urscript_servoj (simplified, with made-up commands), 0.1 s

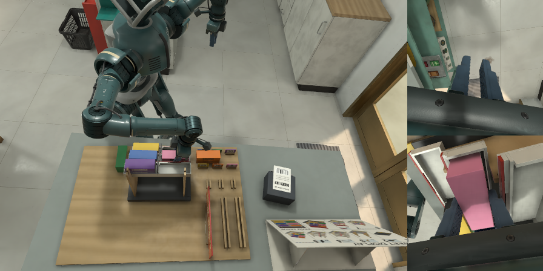R joints 124 59 -127 102 -73 96 8, 405 -356 164, -23 -13 -96, 47 -88 1, 38. L joints 132 49 -94 122 -51 99 -100, 300 168 321, -1 -1 -100, -8 100 -1, 16. Torso joints 428. Base. Camera 651 -786 1086, -18 52 -84, 89 44 9
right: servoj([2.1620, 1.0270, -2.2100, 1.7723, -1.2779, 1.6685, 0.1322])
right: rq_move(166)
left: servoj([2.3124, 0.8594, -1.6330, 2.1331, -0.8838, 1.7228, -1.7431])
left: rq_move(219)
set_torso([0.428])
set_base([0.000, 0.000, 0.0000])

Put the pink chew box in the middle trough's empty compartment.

right: servoj([2.1594, 1.0272, -2.2112, 1.7723, -1.2796, 1.6654, 0.1317])
right: rq_move(255)
set_base([0.000, 0.000, 0.0002])
